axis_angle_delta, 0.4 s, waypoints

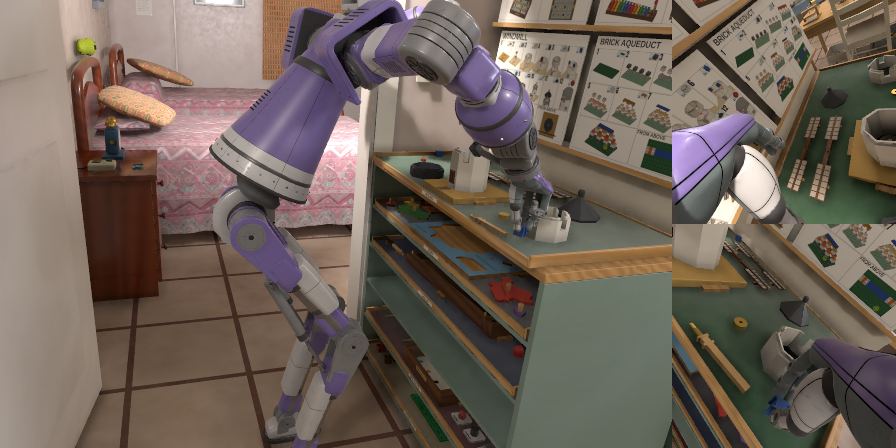R 366 -357 857, 1 0 -100, 93 38 1, 11, tips 15 35 124, 23 60 125, 6 60 125, -10 40 63. L 528 188 1086, 0 0 -100, -71 71 0, 96, tips 15 11 124, 23 -105 125, 7 -105 125, -10 -40 66. Base. Camera -337 -1264 1235, 29 89 -35, 96 -29 5

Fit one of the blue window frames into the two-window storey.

right position: 1.0 2.3 4.5; rotation: 0.82 -0.40 0.41 9.0; gripper: 0.0; thumb: 0.1 1.0 -0.3; index: -0.1 -0.7 -0.2; middle: 0.0 -0.5 -0.2; ring: 0.0 0.1 -0.4
left position: 0.0 0.0 0.0; gripper: 9.6; thumb: 0.0 -0.1 0.1; index: 0.0 0.0 0.0; middle: 0.0 0.1 0.0; ring: 0.0 -0.1 -0.1
